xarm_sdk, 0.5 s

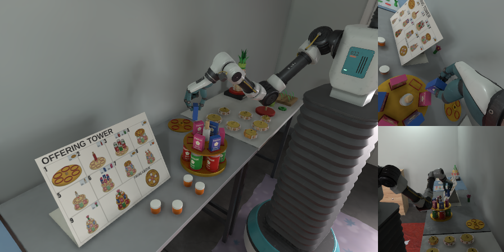R 556 -409 260, 1 1 -100, 81 -59 0, 17, tips 15 30 124, 23 62 125, 6 62 125, -10 42 56, -22 42 51. Base. Camera 1208 293 721, -57 -65 -50, -77 64 6
arm.set_servo_cartesian([556.1, -408.5, 260.0, 179.9, -0.5, 54.0])
arm.set_gripper_position(152)
arm.move_thumb(15.4, 29.5, 124.0)
arm.move_index(23.5, 61.6, 125.2)
arm.move_middle(6.3, 61.6, 125.2)
arm.move_ring(-10.5, 42.4, 55.9)
arm.move_little(-22.1, 41.8, 50.9)
base.move(0.0, 0.0, 0.0)

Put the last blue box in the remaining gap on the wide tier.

arm.set_servo_cartesian([594.6, -382.8, 186.7, 179.6, 0.1, 48.1])
arm.set_gripper_position(19)
arm.move_thumb(16.2, 40.7, 120.6)
arm.move_index(22.6, 55.8, 123.5)
arm.move_middle(6.0, 55.9, 123.0)
arm.move_ring(-10.7, 42.6, 55.7)
arm.move_little(-21.6, 41.8, 50.8)
base.move(-0.1, 0.1, 0.0)
